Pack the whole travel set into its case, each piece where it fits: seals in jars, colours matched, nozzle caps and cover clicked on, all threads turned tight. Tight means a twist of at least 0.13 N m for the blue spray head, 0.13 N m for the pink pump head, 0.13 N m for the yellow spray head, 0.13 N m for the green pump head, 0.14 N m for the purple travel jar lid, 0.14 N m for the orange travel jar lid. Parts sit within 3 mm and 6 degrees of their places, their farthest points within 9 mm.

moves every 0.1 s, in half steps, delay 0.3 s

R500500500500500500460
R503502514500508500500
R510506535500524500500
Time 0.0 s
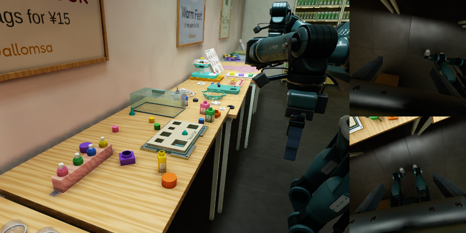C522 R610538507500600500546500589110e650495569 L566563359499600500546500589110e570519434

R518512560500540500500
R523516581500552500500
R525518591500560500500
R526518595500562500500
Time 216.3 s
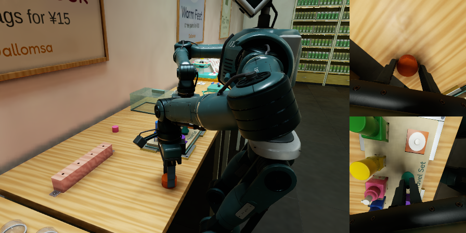C522 R513596462501600500600499498010e513528535 L498607388500600500478500597048e534528327

R500500500
hold
R500500500500500500510
hold
hold
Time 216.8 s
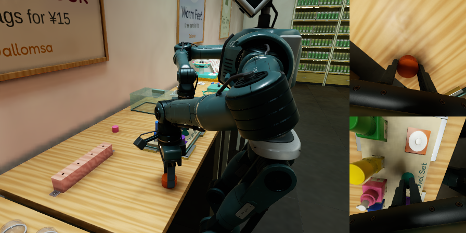C522 R513599462501600500600499498010e513529534 L498607388500600500478500597044e533528327

hold
R500496500 L500498500500498500500
R500478500500494500500 L501478502501488502500
R499454502500486500500 L503458510501472502500
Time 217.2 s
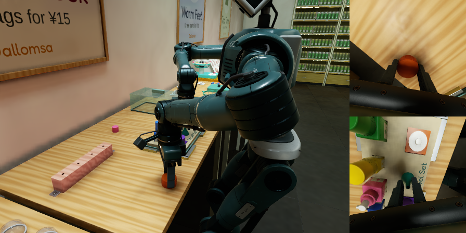C522 R513599462501600500600499498020e513529534 L498607388500600500478500597044e533528327

R495432514500480500500 L507450535500448500500
R489420528500474500527 L508452562500428500500
R481430553500472500500 L505462581500420500500
R473446576500472500500e534468572 L504470592501416502500
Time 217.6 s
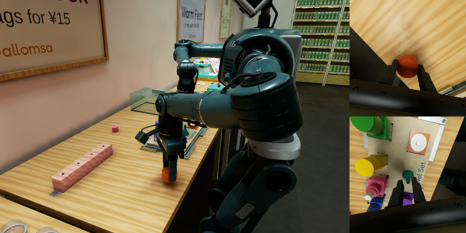C522 R513591462501600500600499505020e513526535 L499601390499600500462500592044e535528326

R466468588500470500500e542478578 L509474595501412502500e393480570
R463482593500470500500 L515478593502412501500e403486578
R465488594502470499500 L520480590502412501500e412486580
R464486597502470499500 L526478588502412501500e420486588
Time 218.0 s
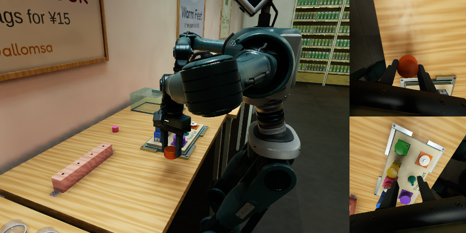C522 R508577475500600500596500526046e518518546 L500593408500600499416500554044e516522335

R463488595500472500500 L532482587502414499500e429490596
R463486595500470500500 L534484588502412499500e435490605
R465488594502470501500 L536486586502412499500e447490610
R465488594502470501500 L538486585502412499500e456492607
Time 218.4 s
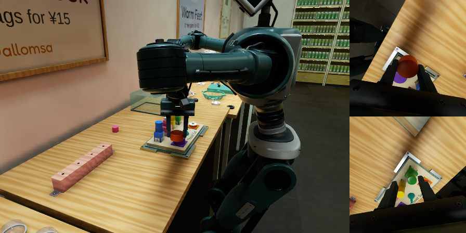C522 R501575497501600500588499547047e529516562 L506588428500600499400500491044e496519353

R463488595500470500500 L538486585502414499500e468494612
R463486593500470500500 L538488585502414499500e478494612
R463486595500470500500 L536488588502412501500
R464488597502470499500 L532490587502412499500
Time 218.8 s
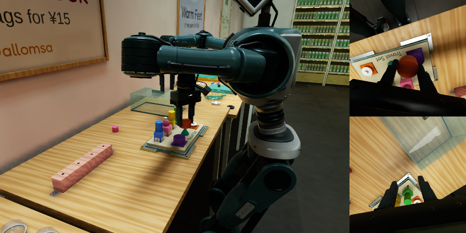C522 R493572518500600500575500566047e540517573 L514585447501600500427501432044e483517377

R465490594502470501500 L530492587502414499500
R466494588501472502500 L527498584502416499500
R475514567500476500500 L520516565502426499500
R483534544502480499500 L511534542502440499500
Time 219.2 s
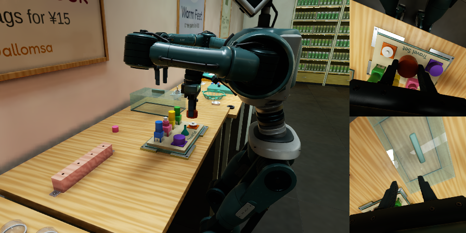C522 R485569539500600500559500581047e547518578 L521582467502600500484501401044e480516402

R491536521502486501500 L503536520502460501500e505510526
R497528505 L502528506502480501500e503508512
R500522500500498500500 L501522502502492499500
R499518498 L499518498
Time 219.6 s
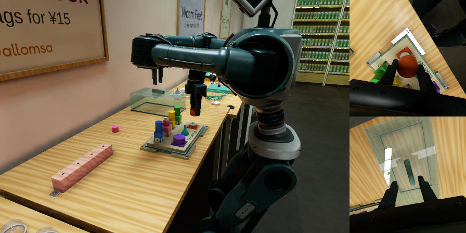C522 R480573552500600500544500590047e549520579 L525587479502600501534501406044e482518418

R499512498 L498510499
hold
hold
hold
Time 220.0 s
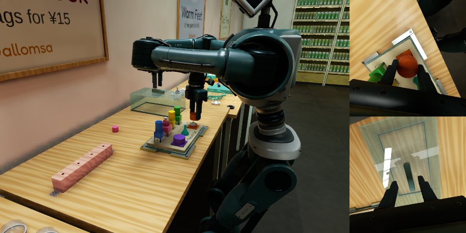C522 R480578552500600500542500591047e549522579 L525592480501600502540501408044e482520419

L494508502498490501500
L488518503498480499500
L492524502498476499500
L498524501499476498500
L500522500500478500500
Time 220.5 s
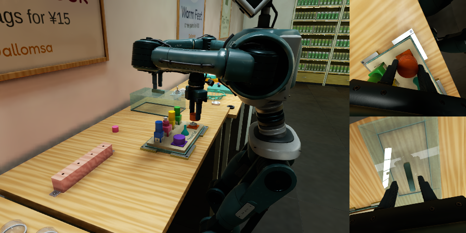C522 R480578552500600500542500591047e549522579 L525592480501600502543501410044e482521419

L500522500
L500512500500536500500
L500506500499584498500
L500504500500606500500
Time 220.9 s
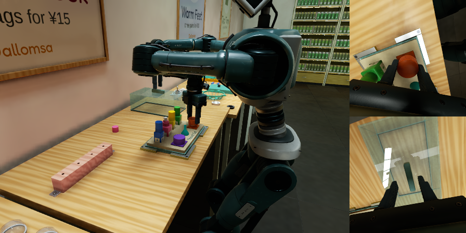C522 R480578552500600500542500591047e549522579 L524598480502600501558499419044e482525420

L500504500502612499500
L500504500502610499500e501488502
L500504500502612499500
L500504500500612500500
